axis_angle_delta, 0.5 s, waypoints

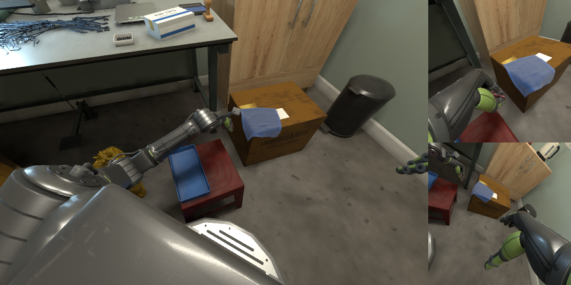R 343 -251 686, 0 1 -100, 91 41 0, 96, tips 15 -12 123, 21 106 124, 4 106 125, -13 107 122, -28 104 102. L 562 199 425, 27 -39 -88, -89 -46 -7, 0, tips 11 -36 124, 17 -48 125, 6 -45 63, -10 -43 56, -22 -42 51. Camera 85 34 982, 53 28 -80, 46 -89 0

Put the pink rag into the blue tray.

right position: 0.0 0.0 0.0
left position: -10.1 6.3 0.0; rotation: 0.68 0.60 -0.43 12.9; gripper: 0.0; thumb: 0.8 -3.8 -2.0; index: 0.8 3.7 -2.5; middle: 0.0 0.1 0.0; ring: 0.0 0.0 0.0; little: 0.1 0.1 0.1
